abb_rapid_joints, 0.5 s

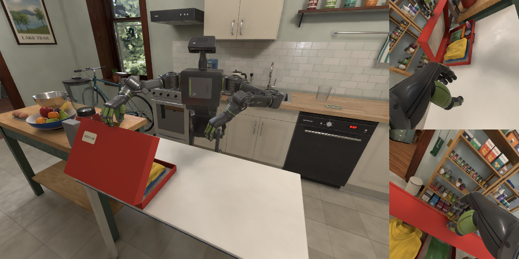R joints 81 48 -66 91 39 -71 54, 656 -288 1125, 34 -6 -94, 92 -19 34, 22, tips 15 28 124, 21 65 125, 4 65 125, -12 66 122, -28 68 109. L joints 79 51 -71 95 100 -67 -26, 507 168 1041, 0 -1 -100, -38 92 -1, 46, tips 15 -16 125, 21 -77 125, 4 -78 125, -12 -78 122, -27 -79 110. Torso joints 458. Base. Camera 1284 240 1469, -87 -20 -45, -23 97 1
T_ROB_R: MoveAbsJ [80.8,47.6,-65.6,91.3,39.2,-71.2,53.5], vmax, fine, tool0;
T_ROB_R: g_MoveTo 22.1;
T_ROB_R: Set_thumb [15.0,28.3,124.4];
T_ROB_R: Set_index [20.9,65.3,125.4];
T_ROB_R: Set_middle [4.0,65.5,125.1];
T_ROB_R: Set_ring [-12.5,65.7,121.5];
T_ROB_R: Set_little [-27.9,67.9,109.2];
T_ROB_L: MoveAbsJ [79.4,50.8,-71.4,95.3,100.0,-66.7,-26.4], vmax, fine, tool0;
T_ROB_L: g_MoveTo 46.0;
T_ROB_L: Set_thumb [14.7,-16.3,124.5];
T_ROB_L: Set_index [20.7,-77.1,125.3];
T_ROB_L: Set_middle [3.9,-77.6,125.4];
T_ROB_L: Set_ring [-12.4,-78.0,121.8];
T_ROB_L: Set_little [-27.2,-79.2,109.5];
Set_torso [457.7];
Set_base [0.0,0.0,0.0];

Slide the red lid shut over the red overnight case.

T_ROB_R: MoveAbsJ [83.5,43.7,-67.7,82.0,41.2,-66.5,49.7], vmax, fine, tool0;
T_ROB_R: g_MoveTo 20.8;
T_ROB_R: Set_thumb [15.1,29.6,124.1];
T_ROB_R: Set_index [20.9,65.7,125.7];
T_ROB_R: Set_middle [4.0,65.6,125.2];
T_ROB_R: Set_ring [-12.4,65.7,121.5];
T_ROB_L: MoveAbsJ [79.8,50.7,-71.3,95.2,100.2,-67.1,-26.3], vmax, fine, tool0;
T_ROB_L: g_MoveTo 46.5;
T_ROB_L: Set_thumb [14.7,-16.4,124.5];
T_ROB_L: Set_index [20.6,-77.2,125.3];
T_ROB_L: Set_middle [3.9,-78.2,125.3];
T_ROB_L: Set_ring [-12.4,-78.2,121.8];
T_ROB_L: Set_little [-27.1,-79.4,109.5];
Set_torso [454.1];
Set_base [-25.2,11.3,-1.0];
